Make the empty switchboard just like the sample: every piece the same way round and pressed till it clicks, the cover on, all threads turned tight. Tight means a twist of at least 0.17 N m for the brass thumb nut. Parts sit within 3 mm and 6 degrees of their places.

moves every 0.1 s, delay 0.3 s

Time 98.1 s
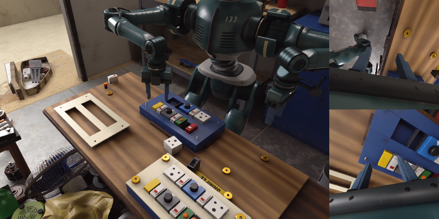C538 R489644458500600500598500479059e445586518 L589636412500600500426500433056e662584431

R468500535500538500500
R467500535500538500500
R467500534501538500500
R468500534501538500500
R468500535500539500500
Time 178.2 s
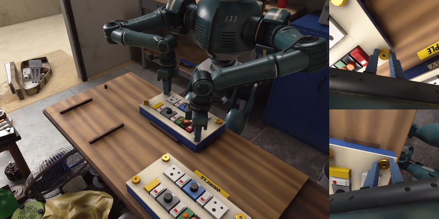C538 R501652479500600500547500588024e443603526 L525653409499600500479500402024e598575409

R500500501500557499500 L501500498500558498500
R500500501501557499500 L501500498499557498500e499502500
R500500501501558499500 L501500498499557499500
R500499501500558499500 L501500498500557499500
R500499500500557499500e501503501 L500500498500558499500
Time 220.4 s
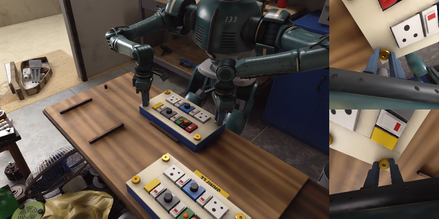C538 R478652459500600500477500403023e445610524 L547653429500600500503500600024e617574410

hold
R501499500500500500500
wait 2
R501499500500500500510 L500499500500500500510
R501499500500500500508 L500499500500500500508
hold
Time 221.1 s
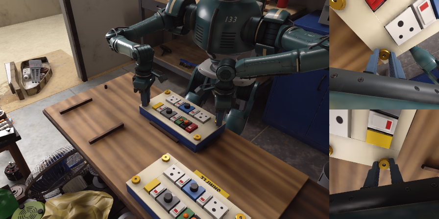C538 R478652459500600500468500405023e445610524 L547653429500600500514500599024e617575410

hold
R499500500500487500500 L500501500500487500500
R499500500500464500500 L500501500500463500500
R500500501500449500500 L500500500500448500500e500497500
R500500501500445500500 L500500500499444500500
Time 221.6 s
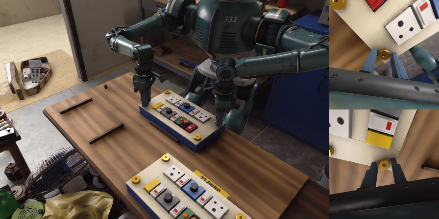C538 R479652459500600500467500405031e445610524 L547652429500600500514500599032e617575410

R500500500500444501500 L500500501499443500500
R500500500500444501500 L501500501500443501500e500497501
R500500500500444500500 L500500500500443501500
R500500500500444500500 L500500500500443501500
R500500500500444500500 L500500500500443501500e499497501
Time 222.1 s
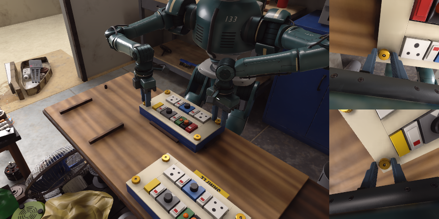C538 R478652460500600500553500415031e444608525 L547652429500600500431500572032e617574410

R500500500500444500500 L500500500500443500500
R500500500499444500500 L500499500500443500500
R500500500499444500500 L500500500499443501500e500497501
R500500500500444501500 L500500500499443501500
R500500500500443501500 L500500500500442501500
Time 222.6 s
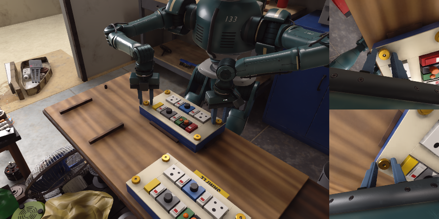C538 R479652459500600500600500506031e444605525 L547652429500600500404500472032e616572410

R500500499500444500500 L500500499500443501500e499496501
R500500500500444500500 L500500500500443500500
R500500500500444501500 L500499500500443500500
R500500500500444501500 L500500500500443501500e499496501
R500500500500444500500 L500500500500443501500
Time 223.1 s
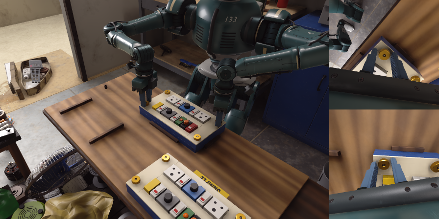C538 R479652459500600500542500591031e443603525 L547653429500600500481500402032e616571410

R500500500500445500500 L500500500500443500500
R500500500500444500500 L500500500500443500500e498496501
R500500500500444501500 L500500500499443500500
R499500500500457501500 L500500500499443500500
R500500500500479500500 L500500500500443501500e499496501
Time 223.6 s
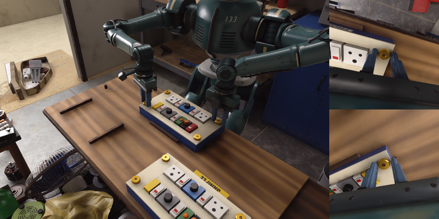C538 R478652459500600500441500581031e443601525 L547652429500600500578500438032e616570411

R500500500500495500487 L500500500500456501486
L500500500500479500500
R500500500
hold
R500500500500513500500 L500500500500512500500
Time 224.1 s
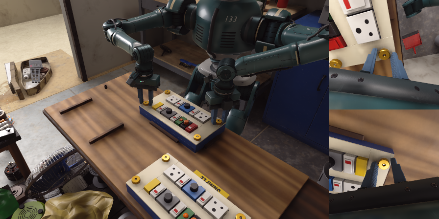C538 R478652459500600500405500532026e443600525 L547652429500600500594500533028e615567411

R500500500500535500491 L500500500500534499492
R500500500500550499500 L500500500500550499500
R500500500500554499500e500500500 L500500500500554499500e500501500
R500500500500554499500 L500500500500555499500
R500500500500554499500 L500500500500555499500
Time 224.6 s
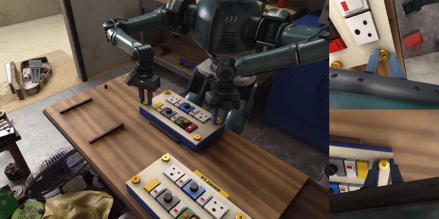C538 R479652459500600500416500554024e443601525 L547652429500600500599500514024e615568411

R500500500500555499500 L500500500500555499500
R500500501500555499500 L500500500500554499500e498500500
R500500501500555500500 L500500500500555499500
R500500501500554500500 L500500500500555499500
R500500501500554500500 L500500500500554499500
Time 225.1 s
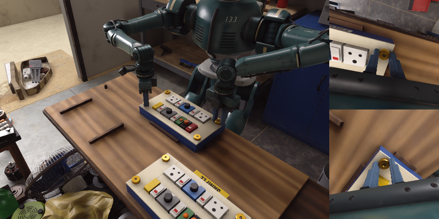C538 R479652459500600500504500600024e443602524 L547652429500600500562500422024e616571411

R500500501500555499500 L500500500500554500500e500501500
R500500501500555499500 L500500500500555500500
R500500501500554499500 L500500500500555500500
R500500501501554499500 L500500500500555499500
R500500501501555499500 L500500500500555499500e499500500
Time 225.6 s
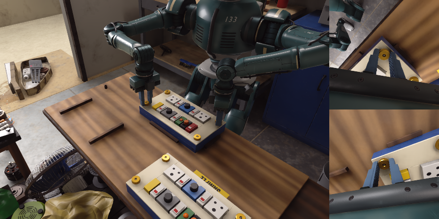C538 R479652459500600500588500547024e443604525 L547652429500600500464500407024e616571410

R500499501500555499500 L500500500500554499500
R500499501500554499500e500501501 L500500500500554499500
R500499501500555499500 L500500500500555499500
R500499501500555499500 L500500500500555499500
R500499501500555499500 L500500500500555498500e497500500
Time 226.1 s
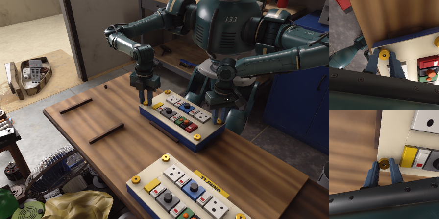C538 R478652459499600500585501448024e444607524 L547652429499600500401499484024e617573410

R500499501500555499500 L500500500500554498500
R500499501500542499500 L500500500500542499500
R500499500499520499500 L500500500499521500500
R500499500500506500500
hold
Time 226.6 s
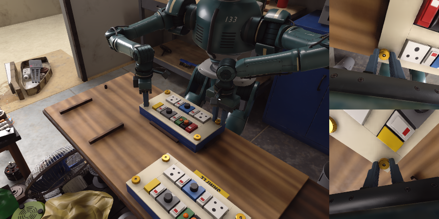C538 R478652459500600501498501400024e445609524 L547652429500600501436499577024e617574410

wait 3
L501500501
L501501501
hold
hold
R500499501500509500500 L501501501500510499500
R500499501500517500500 L501501501500518499500
R500499500500512500500 L501501500501513499500
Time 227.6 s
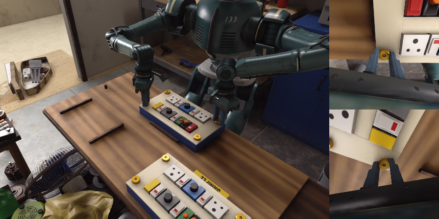C538 R478652459500600500479500402023e445610524 L547652429499600500451500587024e617574410

R500499500500505500500 L500501500
L500501500500501500500
R500499501500502500504
hold
R500499501500503500500 L500501500500501500500
